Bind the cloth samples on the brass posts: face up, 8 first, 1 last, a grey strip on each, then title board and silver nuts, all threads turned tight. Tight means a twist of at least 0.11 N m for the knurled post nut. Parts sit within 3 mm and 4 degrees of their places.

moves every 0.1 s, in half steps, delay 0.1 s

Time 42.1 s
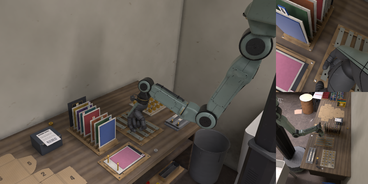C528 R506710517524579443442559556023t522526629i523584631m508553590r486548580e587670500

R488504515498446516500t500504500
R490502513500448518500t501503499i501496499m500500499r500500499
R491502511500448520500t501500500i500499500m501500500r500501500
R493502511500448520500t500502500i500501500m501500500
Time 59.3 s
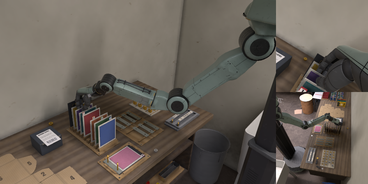C528 R428686533477597503428481567006t520544648i530569650m508569650r486548580e550649499

Rt500504500m500496500
Rt500499500i500499499m500495500
Rt500505499i499496499m500498499
Rt501512496i499492497m499496497r500500498
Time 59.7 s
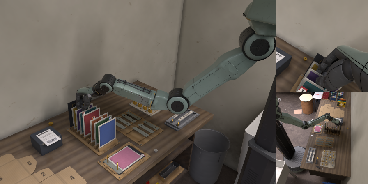C528 R428686533477597503428481567002t520545649i531566651m508566650r486548580e550649499

Rt502519493i498489496m499493496r500500496
Rt502521492i498488495m499491495
R500500500498500500500t502520493m500492496r500500496
R500492502495500495500r500500497
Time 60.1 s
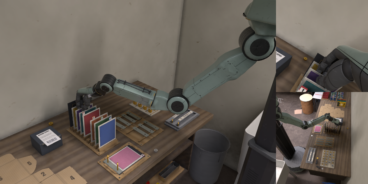C528 R428686533477597503428481567000t520547649i531566650m508566649r486548576e550649499

R498478502493500491500r500500497
R496450502489498489500r500501497
R496426502487498488500
R498404502493500491500r500501497
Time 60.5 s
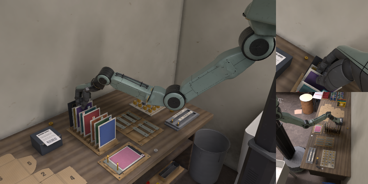C528 R428679533484599496427490567000t520547649i532565650m509566649r486549572e546645501

R500394502
R500392500r500501497
R500390500
R502390500498500500500
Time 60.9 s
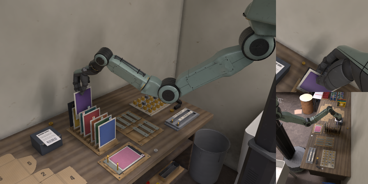C528 R428656533486599494427493568000t520547649i532565650m509566649r486550569e539638503

R504396500r500501499
R510420497492504501500
R521446494483508504500
R531474492475512507500
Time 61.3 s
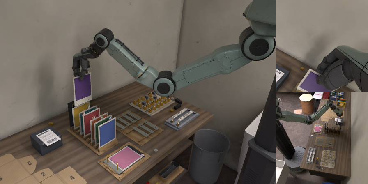C528 R430637532484598490428496570000t520547649i532565650m509566649r486551567e534630505

R539492491471516509500
R542504489467518508500
R542504489467518508500
R542506489467518508500
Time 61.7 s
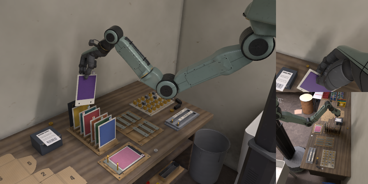C528 R438635529475592471437507578000t520547649i532565650m509566649r486551567e538634507

R544508487467518506500
R544508487469520506500
R544510487469520506500
R544516485467520506500
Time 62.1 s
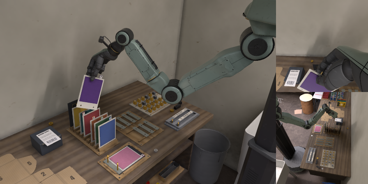C528 R446635526464582455448522583000t520547649i532565650m509566649r486551567e545642509

R546520485467520504500
R546522483469520504500
R546524483469520502500
R546534483468522502500
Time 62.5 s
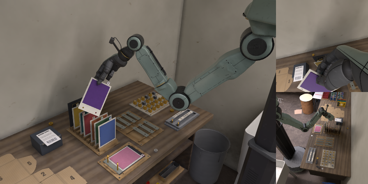C528 R456639521452568444460540582000t520547649i532565650m509566649r486551567e555651509

R546540483468522500500
R549548482470520498500t503520492
R549554482470520498500
R551558482468520498500
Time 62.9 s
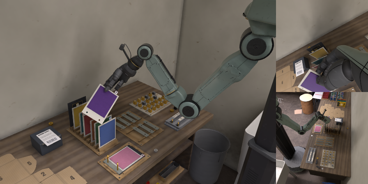C528 R465646518443555439472556578000t520546649i532564650m509566649r486551567e567660506

R551558482468520496500
R551560480468518494500
R551560480468518494500
R553560480467516492500
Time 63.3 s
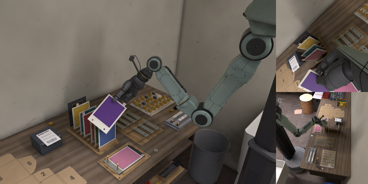C528 R477660513433540437486576563000t520546649i532564650m509566649r486551567e583668501

R553562478467514492500
R551570478467514490500
R551580480467514490500
R551588480469510490500
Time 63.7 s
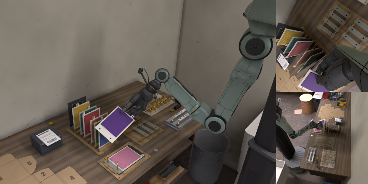C528 R488675508428528437497590543000t520546649i532564650m509566649r486551567e599673495

R549596480469510490500
R549596480469510492500
R547592481471508492500
R536570486477506493500
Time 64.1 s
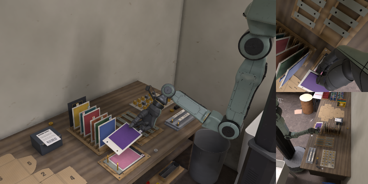C528 R498695503424517437505598519000t520546649i532564650m509566649r486551567e614675488

R523546491485504494500
R511524495t504521492
R502508500498500500500
hold
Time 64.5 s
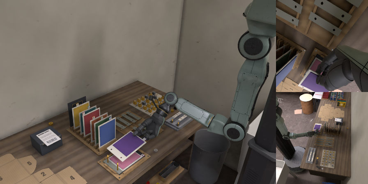C528 R502704501423513437509599510000t520546649i532564650m509566649r486551567e619675485

R500498500
hold
hold
R493504493496498498500
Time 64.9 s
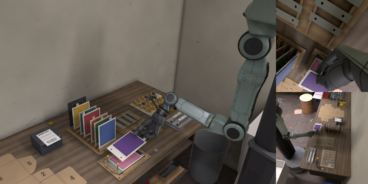C528 R502703501423512437508599509000t520546649i532564650m509566649r486551567e619675485

R486508484493498495500
R482510482493498493500
R482510484493498495500
R489512489
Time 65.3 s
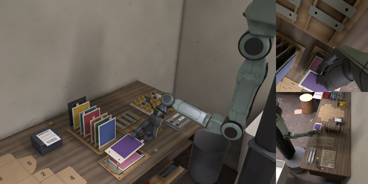C528 R499705498424512436512599505000t520546649i532564650m509566649r486551567e616675487

R497510496
R500508500
R500506500
R498506500
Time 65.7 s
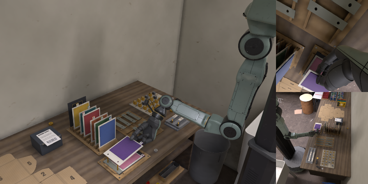C528 R498707497425512435512599503000t520546649i532564650m509566649r486551567e615675487

R500508500500500498500
R500508500
R500510498
R500510500
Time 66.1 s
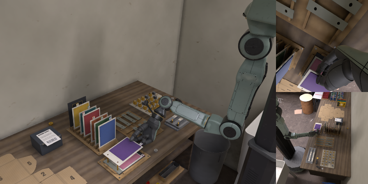C528 R498709497425512435513599504000t520546649i532564650m509566649r486551567e615675487

R500508502
R498504502502500498500
R500502498507500495500
R500504496509500493500
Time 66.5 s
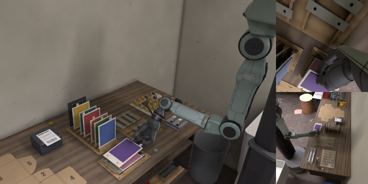C528 R498711497425514436514599505000t520546649i532564650m509566649r486551567e615675487

R498506498509500491500
R496504498511500491500
R497502496511500491500
R498502498507500493500
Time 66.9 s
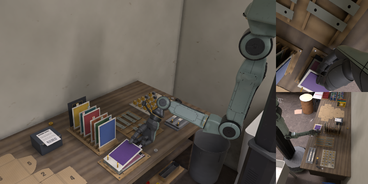C528 R498712496426524437520597513000t520546649i532564650m509566649r486551567e614675488

hold
hold
R500500500504500497500t504516494i497492497m499494497
R500502500509500491500t501506498i499497499m500498499
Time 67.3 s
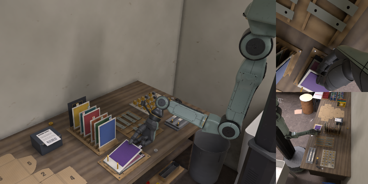C528 R498713496427527438523596515000t520546649i532564650m509566649r486551567e613675488

R500506500516500486500t500499500i501500500m500501500
R502508502523500481500i501501500
R509502511525500479500t500499500m500501500
R516494520523498479500i499501500
